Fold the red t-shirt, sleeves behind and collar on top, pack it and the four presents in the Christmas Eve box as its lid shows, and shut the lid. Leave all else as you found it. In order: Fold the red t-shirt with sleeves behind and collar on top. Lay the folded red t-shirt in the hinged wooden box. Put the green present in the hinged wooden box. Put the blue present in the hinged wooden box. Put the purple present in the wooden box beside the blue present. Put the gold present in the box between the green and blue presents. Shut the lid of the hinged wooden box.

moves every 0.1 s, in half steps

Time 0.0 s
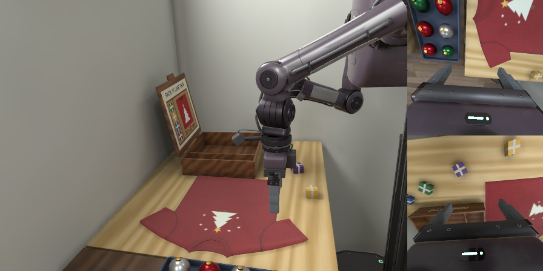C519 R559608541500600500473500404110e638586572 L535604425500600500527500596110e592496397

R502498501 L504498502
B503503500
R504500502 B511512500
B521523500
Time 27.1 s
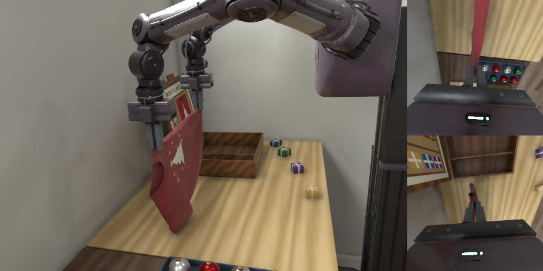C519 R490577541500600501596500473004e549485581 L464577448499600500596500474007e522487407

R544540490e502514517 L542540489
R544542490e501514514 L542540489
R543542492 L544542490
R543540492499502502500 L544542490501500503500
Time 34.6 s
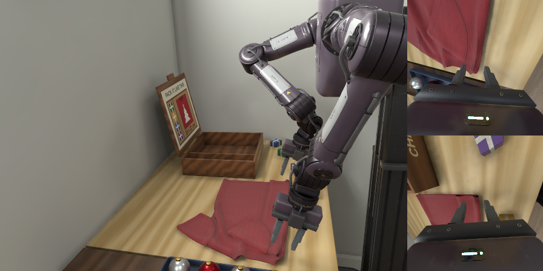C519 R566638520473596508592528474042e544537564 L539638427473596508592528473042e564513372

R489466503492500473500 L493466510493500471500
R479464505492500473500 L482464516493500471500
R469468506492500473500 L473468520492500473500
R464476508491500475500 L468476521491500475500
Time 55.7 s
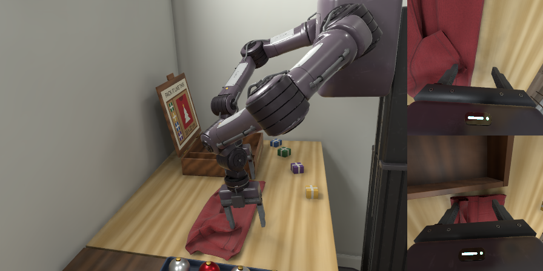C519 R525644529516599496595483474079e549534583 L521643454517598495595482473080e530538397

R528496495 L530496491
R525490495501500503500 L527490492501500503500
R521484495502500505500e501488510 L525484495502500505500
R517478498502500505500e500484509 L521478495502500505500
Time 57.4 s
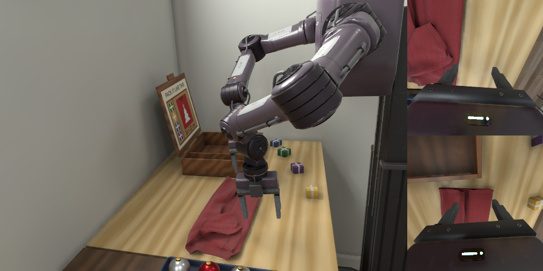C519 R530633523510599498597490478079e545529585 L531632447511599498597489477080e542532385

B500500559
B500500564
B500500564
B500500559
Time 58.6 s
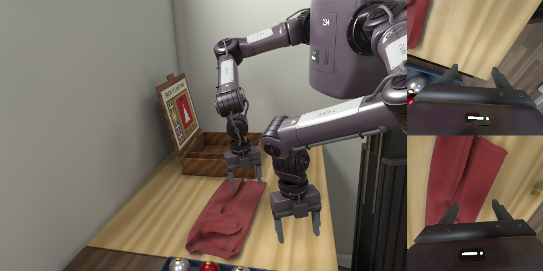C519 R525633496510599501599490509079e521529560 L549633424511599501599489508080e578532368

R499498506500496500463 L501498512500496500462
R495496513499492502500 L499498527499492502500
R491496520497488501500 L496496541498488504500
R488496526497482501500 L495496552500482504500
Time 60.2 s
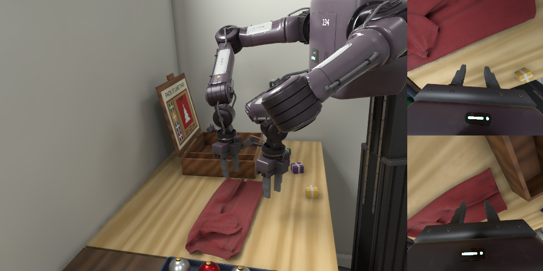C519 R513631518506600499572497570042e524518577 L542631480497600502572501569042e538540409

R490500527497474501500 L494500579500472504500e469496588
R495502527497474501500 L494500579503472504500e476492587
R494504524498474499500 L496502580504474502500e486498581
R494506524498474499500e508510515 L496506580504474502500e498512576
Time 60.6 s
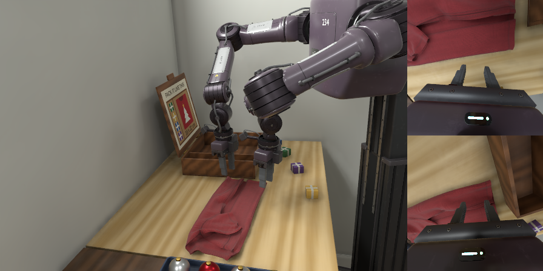C519 R511632524506600498556498583042e525516580 L541632498494600502556502583042e532539429

R493510521496474498500e509516516 L495512577504474502500
R498518521497476496500 L495516572503474504500
R501524514498480499500e504520502 L496524557503480504500
R503530506500488500500e505530503 L501530539504488502500e518528535
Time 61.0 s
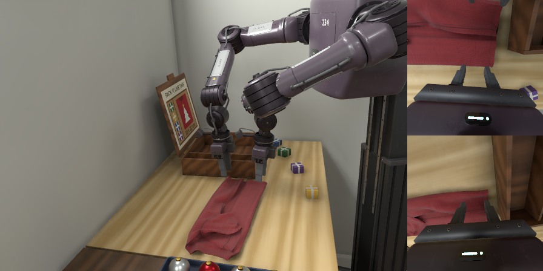C519 R510636529508600497540499592042e527520583 L539636514492600502540502592042e534544444

R505528503500494500500 L502528522502494501500e516526520
R503522499500496500500 L501522512502496501500
R502512501 L500512504
L503504499500500500500
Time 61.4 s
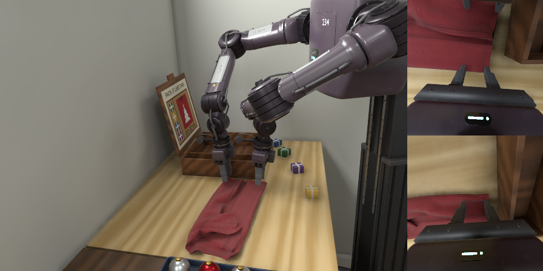C519 R510641530509600498537499593042e527524583 L539641518491600502536501593042e537548447

hold
hold
hold
hold
R502498496
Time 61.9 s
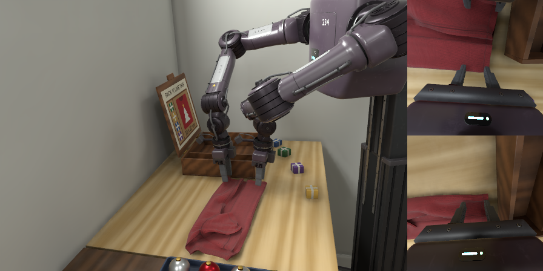C519 R510641530509600498537499593042e527524583 L539641518491600502537501593042e537548447

R501498494 L502498496
hold
hold
hold
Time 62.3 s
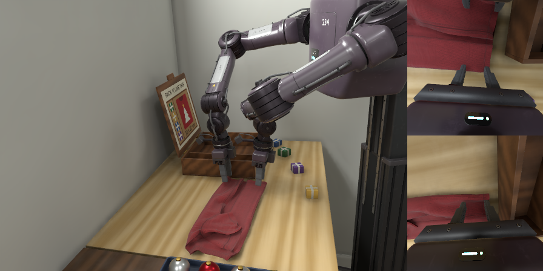C519 R510641529509600498537499593042e527524582 L539641517491600502537501593042e537548447

R505504498 L503506499
R512518499499498502500 L504520502
R512528499 L504530505
R509530500 L504530502
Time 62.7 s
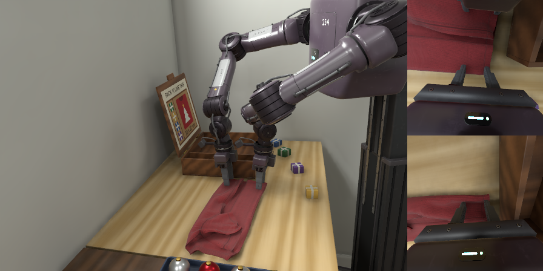C519 R512646529508600497536500593042e527526582 L540646518491600502537501593042e538550448

R504522500 L502524501
L501514498
R503502499 L502510496
hold
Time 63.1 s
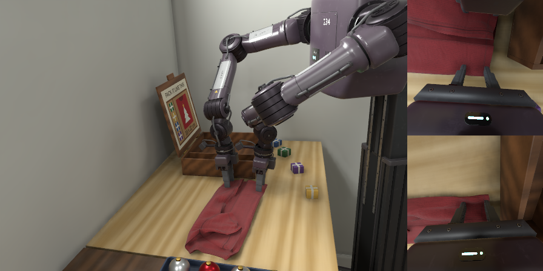C519 R512647529508600498536499593042e527527581 L540648519491600503537501593042e539551448

L502508496
R503504499 L502506496
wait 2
R503504499500500500490 L502506496500500500490
R503504499500500500490 L502506496500500500490
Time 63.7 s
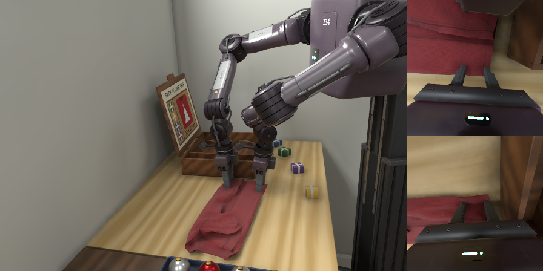C519 R512648529508600498536499593042e527527581 L540648519492600503537500593042e539551448

R503504499500500500490 L502504496498500499490
hold
L501506498
R503504499500500500490 L500506496499500502490
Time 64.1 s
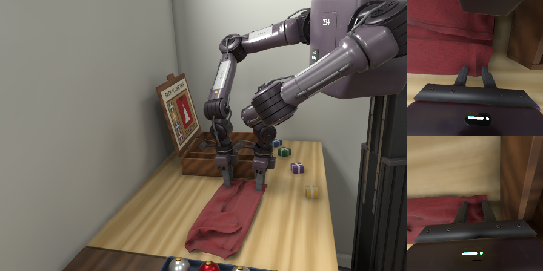C519 R512648529508600497536500593027e527527581 L540648519492600503537500593032e539551448

R503504499500500500490 L500506496499498502490
R503506499501500498490 L500506496498498499490
R502506501501500498490 L500506496498500499500
R502504501500500500492 L501506494500500500490
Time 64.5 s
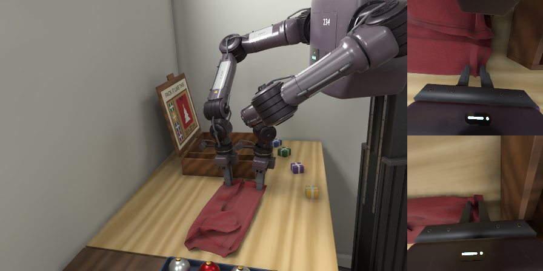C519 R512647529508600498536499593011e527527581 L540648519492600503537500593023e539551448

R502504501500500500492 L501506494499500502490
R503504499500500500495 L501506494497500501490
hold
R504506502 L500506496500500500490
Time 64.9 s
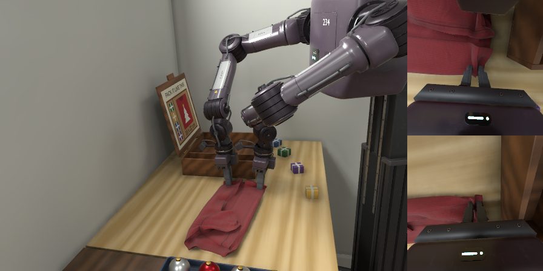C519 R512647529508600498536499593007e527527581 L540648519492600503537500593013e539551448

L500506496500500500493
R504504502 L501506494497500501494
hold
hold
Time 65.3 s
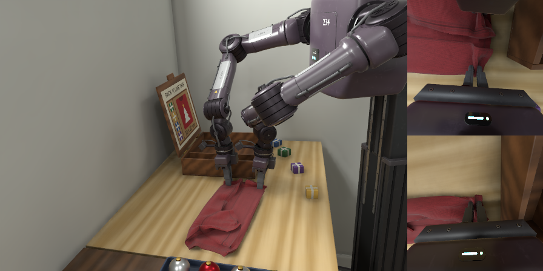C519 R512647529508600497536500593007e527527581 L540648519492600502537501593008e539551448

L500506496500500500500
R504506502
hold
hold
hold
hold
hold
R504504502
hold
R504506502 L500504496
hold
L500506496
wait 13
R504504502
hold
R504506502
hold
hold
hold
hold
L500508496
L500506496
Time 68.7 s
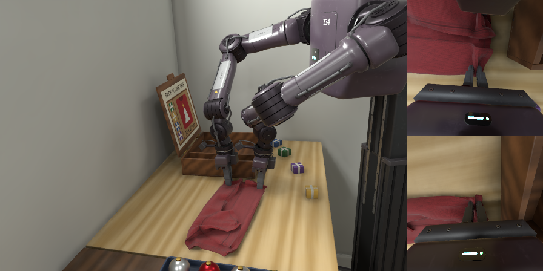C519 R512647529508600497536500593007e527527581 L540648519492600503537500593008e539551448

hold
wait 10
Re491492486
Re487482482
R504502502e487482482 L501502494
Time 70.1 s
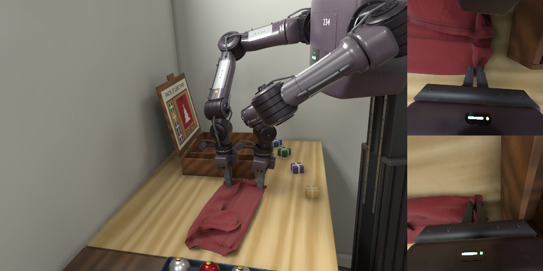C519 R512647529508600497536500593007e526525580 L540648519492600503537500593007e539551448

R502496501 L501494494
R503486499 L499484493
R500472496 L499472493499498502500
R499462488501502498500 L499460490
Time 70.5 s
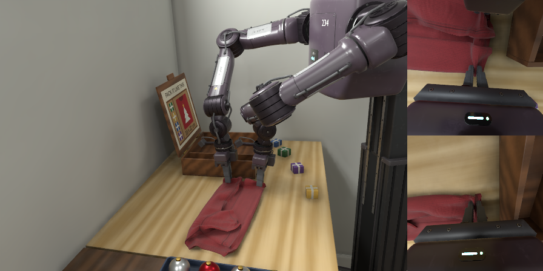C519 R511643529508600498536499593007e525522579 L539643518491600502536501593007e538550447

R498452483 L498450483
R494448477 L494446477
R491448470 L491448470e483470473
R490452467 L491452466e478456474
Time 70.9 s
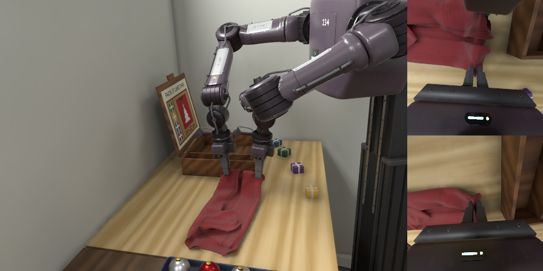C519 R510632523509600498537499593007e524516579 L537632512491600502536501593007e535545441

R488454464 L490456465e477450472
R487458461 L488458459e478446470
R485460456 L485462456e481446467
R486464454499500502500 L486464454497500501500e483442468
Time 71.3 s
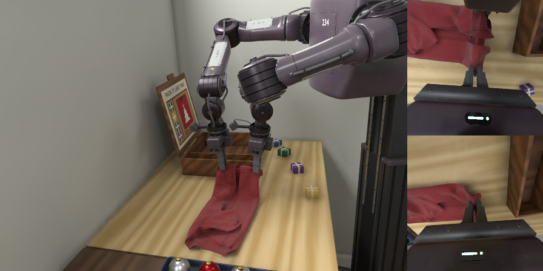C519 R506623514509600498537499593007e522512574 L534623503491600502536501593007e530533434

R484466450496500503500 L485466451e489448469
R485470451496500500500 L484470450496500500500e493454467
R482472449496500500500 L485472448496500500500e496454466
R481474447 L483474448496500500500e498454465
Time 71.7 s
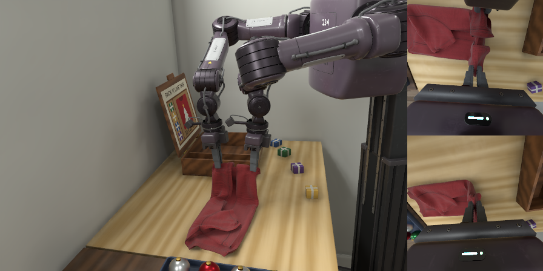C519 R502617504508600495537502593007e520510568 L530616492491600499536504593007e528522427

R482478445496500503500 L481478447496500503500
R482484445496500503500 L482484445496500503500
R482490445495500502500 L483490443495500502500
R480498444495500502500 L483498443495500502500
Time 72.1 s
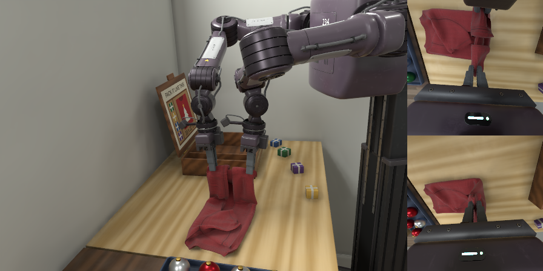C519 R497614491507599491537505593007e518510559 L526613480489599496536508593007e529516417

R482508445495500502500 L482508445495500502500
R481514447495500502500 L481514447493500501500
R482522449494500503500 L481522447493500501500
R484526450494500503500e500520450 L484526450495500502500e510502473
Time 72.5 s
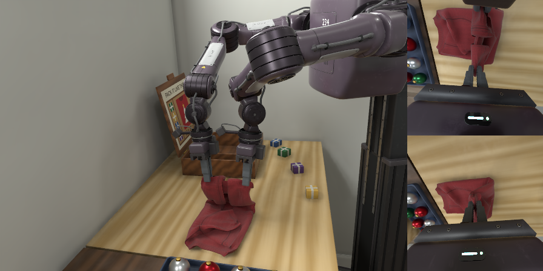C519 R493618479506599487537510593007e518514549 L521618468489599491536512593007e532516409

R485530453495500502500 L485528451495500502500e510504478
R485530453495500502500 L485530453495500502500e512514474
R485532456494500503500 L485532453495500502500e513520475
R484532455494500503500 L486534454494500503500
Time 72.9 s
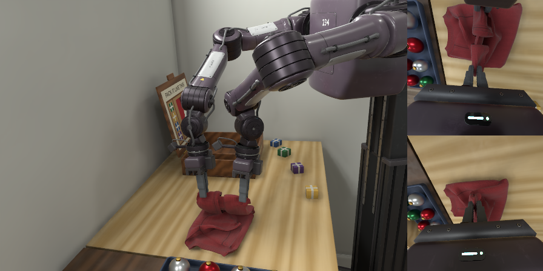C519 R489625469505599484536514592007e519519538 L517625457488598487536516592007e535519404

R484534457495500502500 L485536456
R486538458495500502500 L486536458496500503500
R487540461 L486538458495500502500
R490538465496500503500 L490538465495500502500
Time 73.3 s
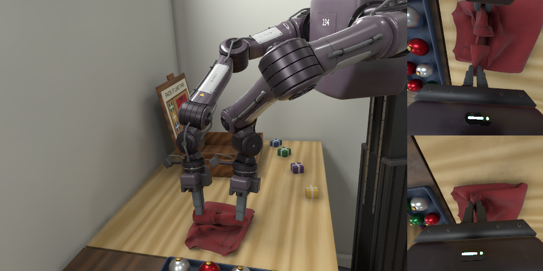C519 R485634459505598481536516592007e523527526 L514634447487598484536520591007e537522400

R490534472496500503500 L490534472
R494528478496500503500 L492528477497500501500
R496520486496502503500 L495520484
R498512492 L498514492497500501500
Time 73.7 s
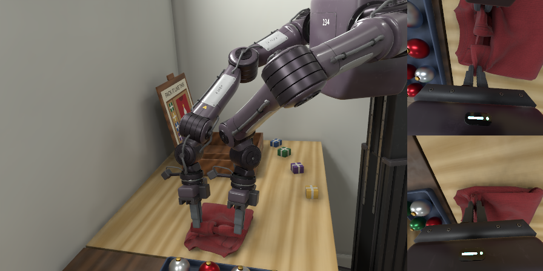C519 R483640454503598478537519591007e529534516 L512640442486597482536521591007e538525399

L500506496
hold
hold
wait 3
R505498507 L502498505
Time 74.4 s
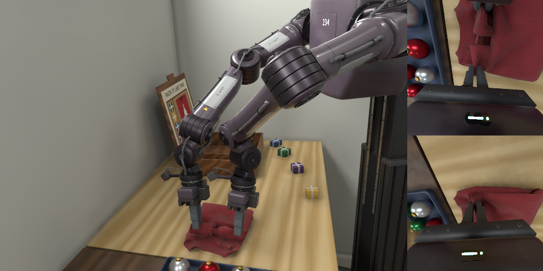C519 R483641454503598478537519591007e530536514 L512640442486597482536522591007e538526399

hold
R505496507
hold
hold
